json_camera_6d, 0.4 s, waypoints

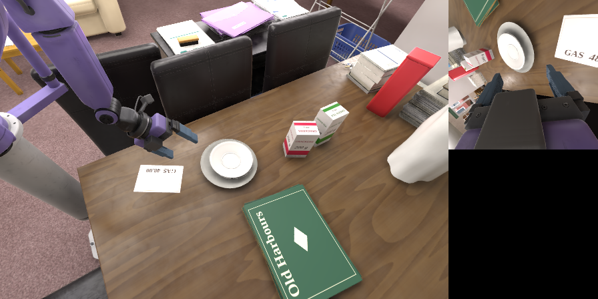R -128 -10 622, 61 36 71, -78 44 44, 94. Camera 1410, 3 -56 -83
{"arm": {"position": [-0.128, -0.010, 0.622], "rotation": [0.158, 0.822, -0.548, -0.779, 0.444, 0.442], "gripper": 0.094}}

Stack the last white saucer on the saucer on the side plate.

{"done": true}
